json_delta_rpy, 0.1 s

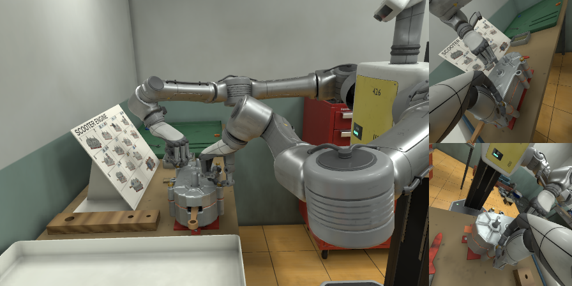R 684 -70 893, 0 0 -100, -85 52 0, 0, tips 18 39 123, 19 63 124, 6 47 80, -11 44 71. L 551 76 893, -1 0 -100, -81 59 1, 3, tips 17 -37 122, 19 -65 124, 7 -47 80, -10 -43 71. Base. Camera 545 823 1243, 2 -96 -30, -100 -1 -4

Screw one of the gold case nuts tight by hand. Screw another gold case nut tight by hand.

{"right": {"position": {"x": -0.6, "y": -0.7, "z": 0.3}, "rotation": {"roll": 0.1, "pitch": -0.2, "yaw": -8.4}, "thumb": {"thumb_x": 0.0, "thumb_y": 4.0, "thumb_z": -1.7}, "index": {"index_x": 0.9, "index_y": -5.8, "index_z": -2.8}, "middle": {"middle_x": 0.0, "middle_y": 0.1, "middle_z": -0.9}, "ring": {"ring_x": 0.0, "ring_y": 0.2, "ring_z": -1.2}}, "left": {"position": {"x": 0.0, "y": -0.2, "z": 0.4}, "rotation": {"roll": 0.0, "pitch": -0.1, "yaw": 3.3}, "grip": 0.00, "thumb": {"thumb_x": 0.2, "thumb_y": -1.5, "thumb_z": 0.0}, "index": {"index_x": 0.0, "index_y": -2.5, "index_z": -0.7}}}
